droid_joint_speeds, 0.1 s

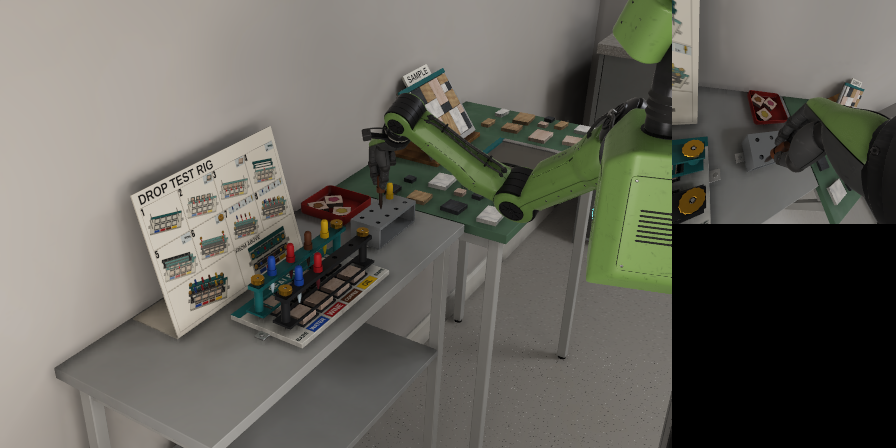R joints 35 32 89 -101 45, 575 -450 164, 0 0 -100, 52 -85 0, 7, tips 15 34 124, 23 57 125, 6 56 125, -10 44 55. Torso joints 767. Base. Camera 179 1221 972, 25 -84 -47, -96 -29 0

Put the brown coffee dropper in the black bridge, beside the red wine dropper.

[-0.04, -0.30, 0.37, -0.02, -0.47, 1.00, 0.000, 0.000, 0.000, 0.000, 0.000, 0.000, 0.000, 0.000, 0.000, 0.000, 0.000, 0.000, 0.000, 0.000, 0.000, 0.00]
